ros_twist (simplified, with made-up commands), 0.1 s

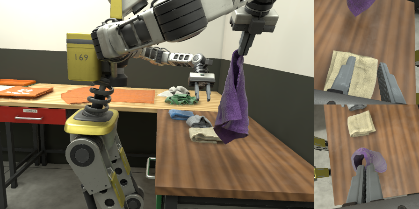R 439 -198 1184, 0 53 -85, 100 -1 0, 3. L 396 107 975, 0 -71 -71, -100 -1 0, 36. Base. Camera 173 -966 1184, 2 97 -22, 100 -1 5

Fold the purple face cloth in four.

right_twist: {linear: {x: 0.000, y: 0.000, z: 0.000}, angular: {x: 0.00, y: 0.00, z: 0.00}}
right_gripper: {position: 0.002}
left_twist: {linear: {x: 0.000, y: 0.000, z: 0.000}, angular: {x: 0.00, y: 0.00, z: 0.00}}
left_gripper: {position: 0.036}
cmd_vel: {linear: {x: 0.000, y: 0.000}, angular: {z: 0.00}}
